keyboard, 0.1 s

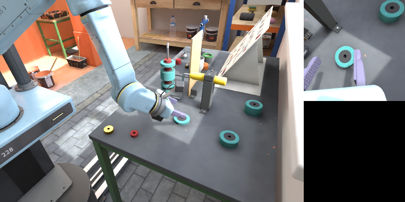R 75 396 475, 79 58 19, 24 0 -97, 72. Camera 452, -3 58 81, 100 5 0

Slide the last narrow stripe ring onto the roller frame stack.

> d4 f10 w1
